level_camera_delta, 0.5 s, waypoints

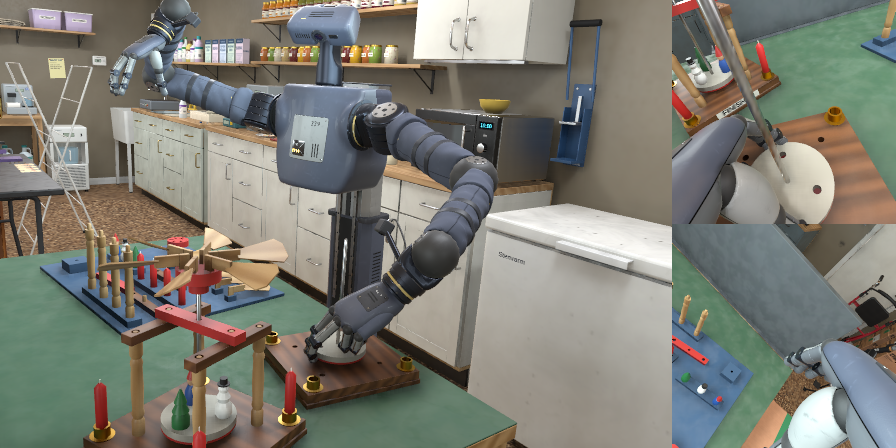R -461 54 1428, 0 100 0, -66 0 -75, 96, tips 15 -12 123, 21 106 124, 4 106 125, -13 107 122, -28 104 102. L 25 423 877, -25 90 35, 82 0 58, 89, tips 15 7 125, 24 -97 125, 6 -97 125, -10 -43 56, -22 -42 51. Base. Camera 466, 1 24 97, 100 -5 0

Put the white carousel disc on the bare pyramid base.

L500500500500500500505t500503499i500497500m500497500r500500500l500500500 B500500500
